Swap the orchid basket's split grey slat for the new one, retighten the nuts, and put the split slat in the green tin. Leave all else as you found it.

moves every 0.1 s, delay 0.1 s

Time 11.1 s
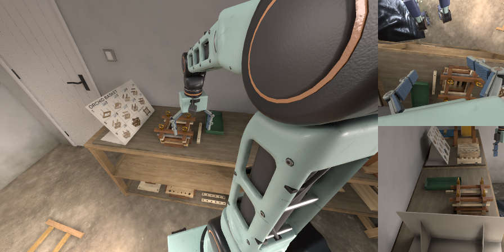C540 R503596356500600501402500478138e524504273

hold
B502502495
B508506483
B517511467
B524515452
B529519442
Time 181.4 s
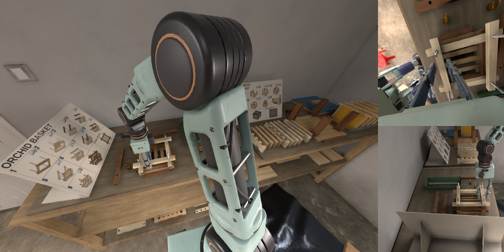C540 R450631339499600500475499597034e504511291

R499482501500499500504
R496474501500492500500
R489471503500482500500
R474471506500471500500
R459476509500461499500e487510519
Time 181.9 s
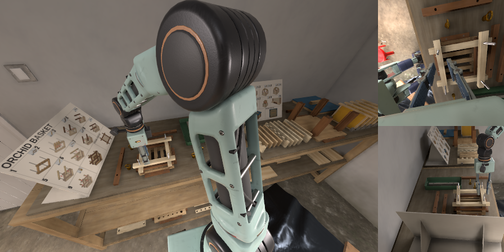C540 R448621340499600501462499593038e506510288

R449489511500456499500
R447501512499455500500
R447513511499457500500
R450522511500459501500
R456533509501462501500
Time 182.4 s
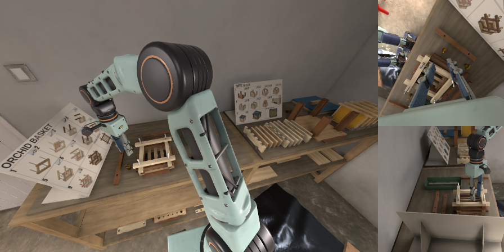C540 R422616345500600500407500538038e493520303

R464541507501466501500
R475542505500474501500
R485539503500481501500
R493530501501489501500
R498519500501494501500
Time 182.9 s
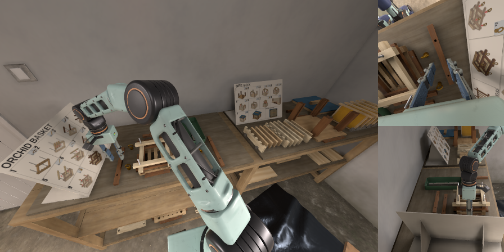C540 R405636348501600500402501482038e479537314

R500509500
hold
hold
hold
hold
R500507500
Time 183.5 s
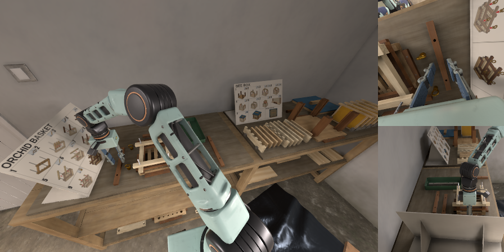C540 R404641349500600500403500476038e478539315

R500514500
R499516500
R499512500500499500500
R500506500
hold
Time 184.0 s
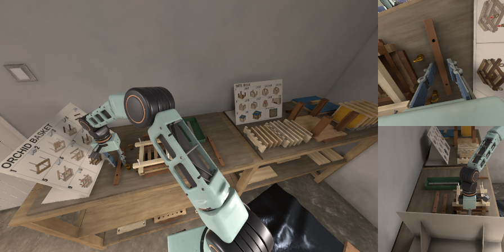C540 R404647349500600500403500476038e477541316

R500500500
R500500500500500500462
hold
hold
hold
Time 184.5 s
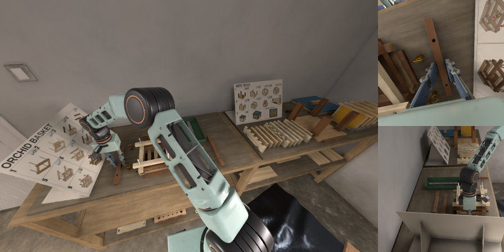C540 R404647349500600500403500476023e477541316

hold
hold
hold
hold
R500491500
R501479500
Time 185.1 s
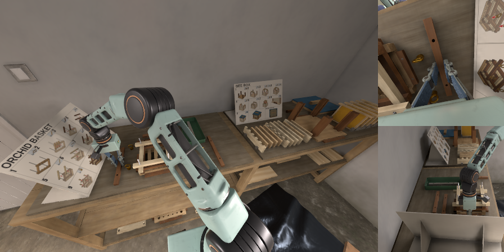C540 R404647349500600500403500476019e477541316

R505466501
R510458502
R519453503e524477494
R529454504
R538460506
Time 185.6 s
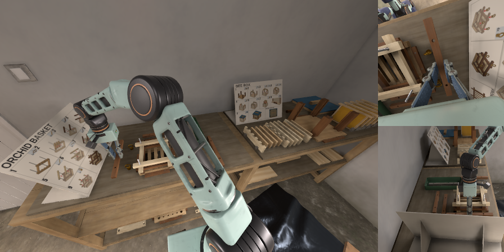C540 R409629349499600501403500476019e484532313

R543468507499499500500
R545478507
R542488506
R528499504
R515506503
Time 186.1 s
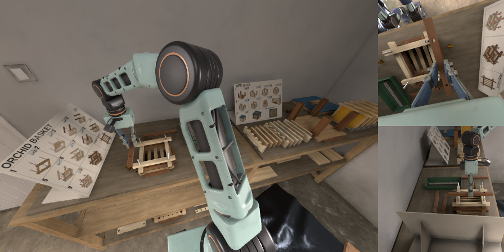C540 R431613353498600501403499475019e502519306

R507506501
hold
hold
hold
hold
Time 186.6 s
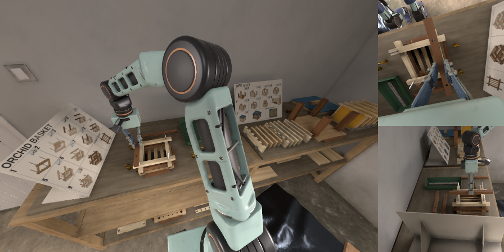C540 R435615354499600500403500475019e504518306

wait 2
R500502500
R501505500
R501506500
R500505500
R500504500
